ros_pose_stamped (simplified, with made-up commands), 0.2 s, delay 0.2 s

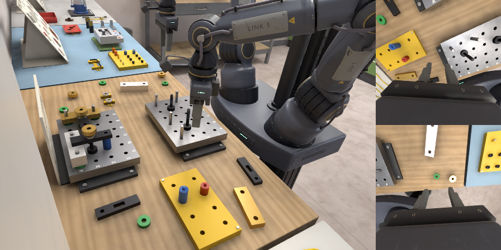R 285 -382 172, 0 0 -100, 0 -100 0, 50. L 411 104 152, 0 0 -100, -48 -88 0, 35. Base. Camera 733 600 540, -42 -70 -57, -88 46 8
right_pose: {position: {x: 0.2851, y: -0.3820, z: 0.1724}, orientation: {x: -1.000, y: -0.001, z: 0.002, w: 0.001}}
right_gripper: {position: 0.0503}
left_pose: {position: {x: 0.4110, y: 0.1042, z: 0.1519}, orientation: {x: 0.968, y: -0.249, z: 0.002, w: 0.002}}
left_gripper: {position: 0.0345}
base: {forward: 0.0000, left: 0.0000, turn_left: 0.000}

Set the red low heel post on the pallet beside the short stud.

left_pose: {position: {x: 0.4365, y: 0.1988, z: 0.1501}, orientation: {x: 0.969, y: -0.249, z: 0.002, w: -0.001}}
base: {forward: 0.0002, left: -0.0001, turn_left: 0.000}
